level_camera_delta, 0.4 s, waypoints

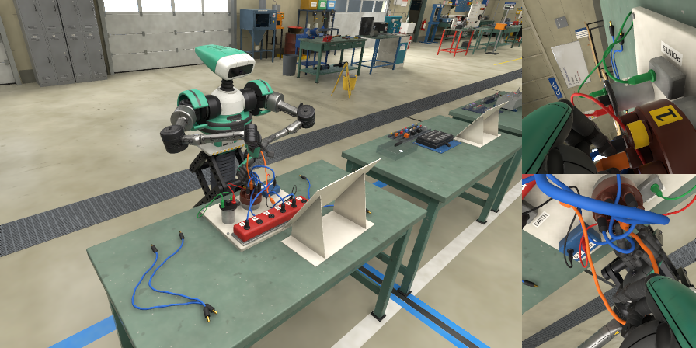R 47 595 1325, 54 14 83, -46 88 15, 72, tips 15 -12 123, 16 105 124, 6 44 75, -10 40 66, -21 39 59. L -19 787 1326, 47 44 -76, 83 5 55, 0, tips 11 -38 123, 15 -61 126, 6 -45 63, -10 -43 56, -22 -42 51. Base. Camera 917, 2 48 88, 100 -4 0

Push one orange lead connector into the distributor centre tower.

R501501498500500500501t500500501i500500500m500500500r500500500l501500500 L502500501502500500507t504511501i500494499m500502510r500502507l501502506 B500500500
